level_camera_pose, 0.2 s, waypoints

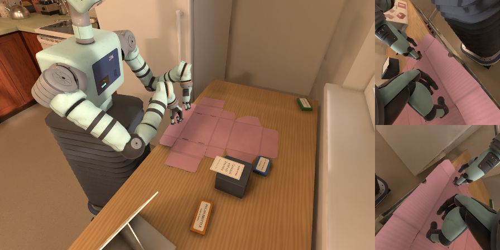R -64 657 807, 1 91 -41, 53 34 78, 10, tips 15 23 91, 14 56 92, 5 36 62. L -3 658 967, 26 92 30, 11 -34 94, 10, tips 14 -23 90, 15 -56 91, 6 -37 62. Base. Camera 1497, -1 63 77, 100 2 0
R484664452501591459553534578010t500500500i500500500m500500500 L499665492526592530511466594010t500500500i500500500m500500500 B500500500

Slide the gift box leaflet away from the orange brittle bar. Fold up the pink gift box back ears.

R486667457503591459554533577011 L497667486528592529509467594010
